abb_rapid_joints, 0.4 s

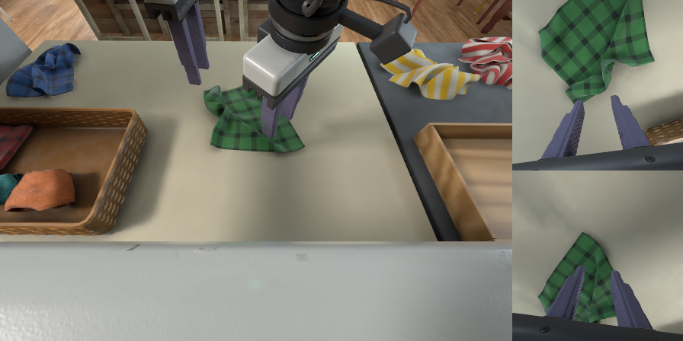R joints 135 18 -116 112 -63 65 32, 398 -40 872, 19 3 -98, -74 66 -12, 41. L joints 109 22 -98 73 107 -95 -50, 533 120 881, 0 1 -100, -98 19 0, 43. Torso joints 193. Base. Head 0 60. Camera 137 0 1145, 50 0 -87, 0 -100 0
T_ROB_R: MoveAbsJ [135.0,18.1,-116.4,112.4,-62.9,64.7,31.9], vmax, fine, tool0;
T_ROB_R: g_MoveTo 40.9;
T_ROB_L: MoveAbsJ [109.0,21.9,-97.9,73.4,106.8,-94.7,-50.0], vmax, fine, tool0;
T_ROB_L: g_MoveTo 42.9;
Set_torso [193.1];
Set_base [0.0,0.0,0.0];
Set_head [0.0,59.9];

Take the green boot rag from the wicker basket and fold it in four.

T_ROB_R: MoveAbsJ [134.7,13.8,-117.6,108.2,-60.0,63.1,38.7], vmax, fine, tool0;
T_ROB_R: g_MoveTo 43.9;
T_ROB_L: MoveAbsJ [107.0,17.6,-97.0,66.1,105.3,-95.5,-69.7], vmax, fine, tool0;
T_ROB_L: g_MoveTo 42.8;
Set_base [-0.1,0.0,0.0];
